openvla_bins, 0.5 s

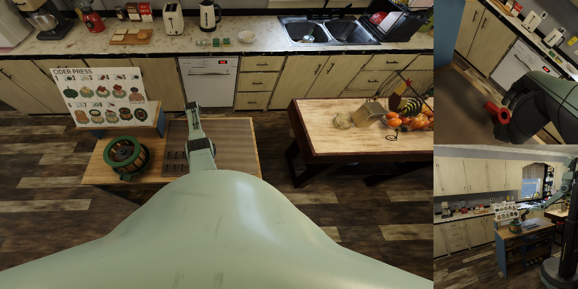R -169 -175 1109, 0 50 86, -15 -86 50, 43, tips 19 25 149, 27 87 150, 5 87 150, -16 88 146. Base. Camera 1743, 0 -50 -87

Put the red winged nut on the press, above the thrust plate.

128 132 134 128 128 128 86 128 130 128 128 127 128 128 128 128 128 126 128 128 128 128
